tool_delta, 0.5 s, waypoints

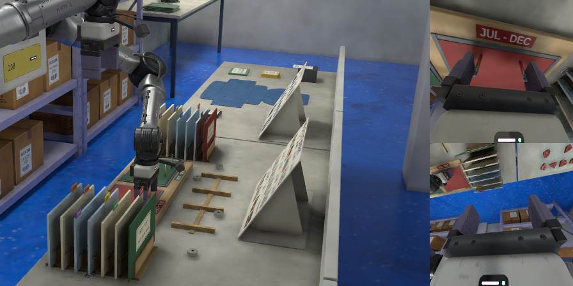R -230 322 1369, 0 100 0, -20 0 -98, 94. L -161 800 1782, 1 100 0, -19 0 -98, 94. Base. Camera 862, 2 33 94, 100 -6 0

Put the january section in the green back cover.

L503510443500500493460 B500500500
